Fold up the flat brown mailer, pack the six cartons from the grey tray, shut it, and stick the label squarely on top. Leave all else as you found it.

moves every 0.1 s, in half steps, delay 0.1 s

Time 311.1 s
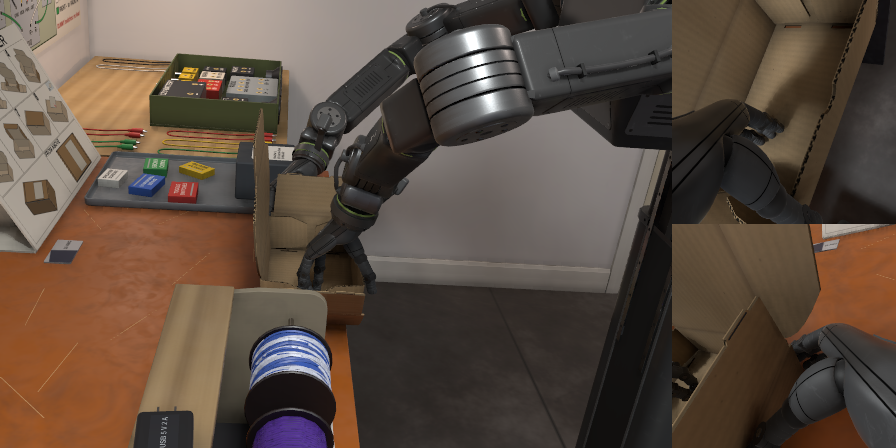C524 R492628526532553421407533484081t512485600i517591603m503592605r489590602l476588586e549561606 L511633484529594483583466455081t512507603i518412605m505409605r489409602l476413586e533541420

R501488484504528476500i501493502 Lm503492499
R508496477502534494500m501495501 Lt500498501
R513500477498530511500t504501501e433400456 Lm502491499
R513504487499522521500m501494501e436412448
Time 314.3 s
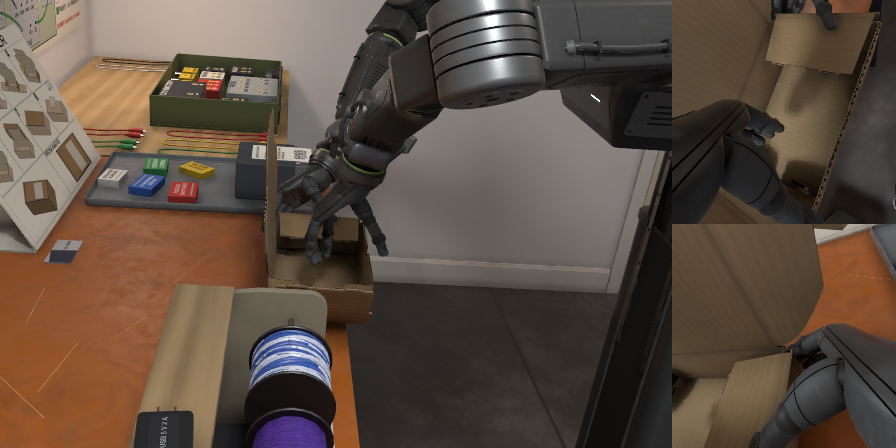C524 R492629523511554416404528505081t513480598i518581606m504589605r490590602l476588586e538546601 L513616483532593482581463455081t513509603i518412605m503409605r489409602l476413586e534532416

Rt482512501i499496501
Rt485512502i499497501 Lm500501500
Rt484513502i499496501
Rt486513502 L503498492502502504500t500497501i500503501m500504500r500504500l500503502
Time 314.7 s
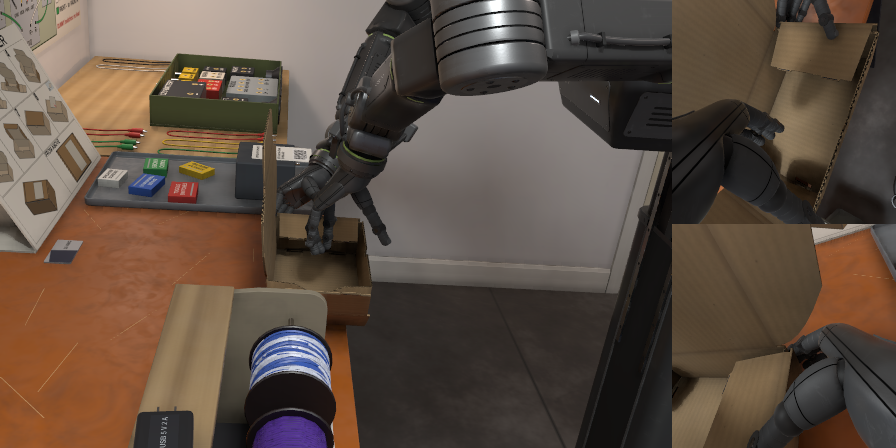C524 R492629523511554416404528505081t514481599i518582606m504589605r490590602l476588586e538546601 L513614483533593482581463455081t512511603i518412605m503410605r489409602l476413586e534528416

Rt486514503 L501490458509506520500t500491501i500509501m500509500r500509500l500507504
Rt488515503 L504480421516510537500t500489501i500512500m500512500r500511500l500510505
Rt488516503i499496501 L506474396523514546500t500488500m500511500r500511500l500504502
Rt490516504 L508476386524516547500t500496500i500504498m500505500r500504500l500503501
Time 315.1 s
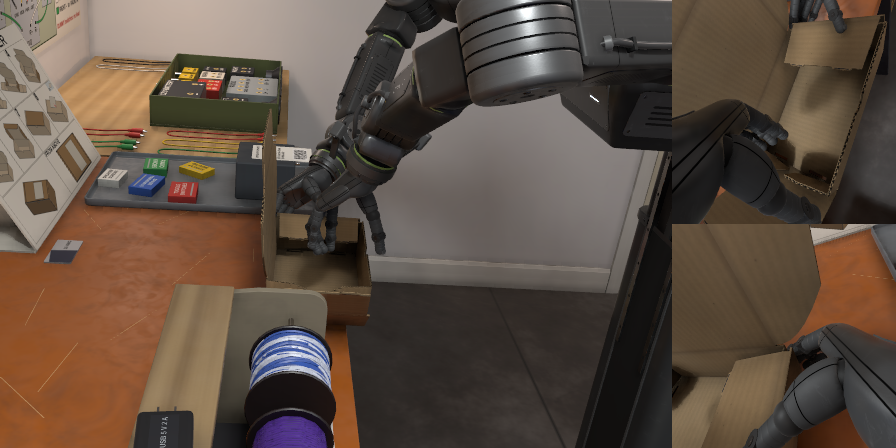C524 R492629523512554416404527504081t516482600i518582606m504589605r490590602l476588586e538546601 L512612475519597487583477450066t513501605i517424607m503421605r490420602l476421590e539528407

Rt490517504 L509484380525518542500t500496500i500499499m500503500r500504500l500502501
Rt491517504i499495501 L510496375524520537500t500496500i500501500e661530388
Rt492518504i499495501 L511508373521522530500t500498500i500501500e657528414
Rt493518504i499496501 L508518378519522526500m500501500e634522442
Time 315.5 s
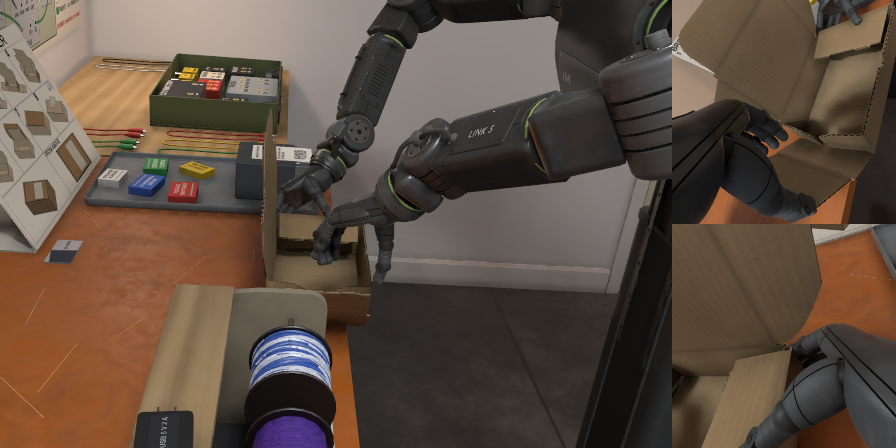C524 R493629523511554417404527504081t517484601i517584606m504589605r490590602l476588586e539547602 L513609454493600502579507439057t513495604i518425605m503425605r490425602l476423591e564532383

Rt495519504 L502534401516518520500e585516469
Rt495519504 L496550433513514516500
Ri499495501 L491564463510510511500
Rt494514503 L489568481506506509500
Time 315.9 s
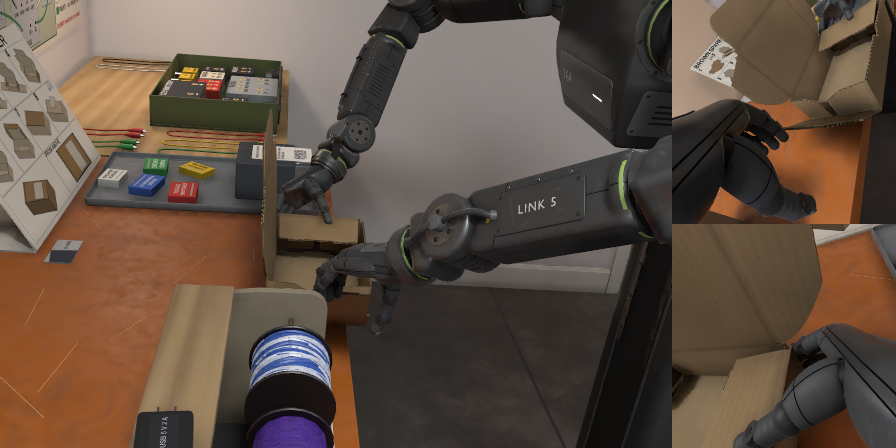C524 R493629523511554417404527504081t522491603i517585606m504589605r490590602l476588586e539547602 L512617438481597513569523432057t513495604i518426605m504426605r490425602l476424591e581537376

Rt494512503 L494548491
Rt493511502i500497500
Rt491511502
Rt490510502
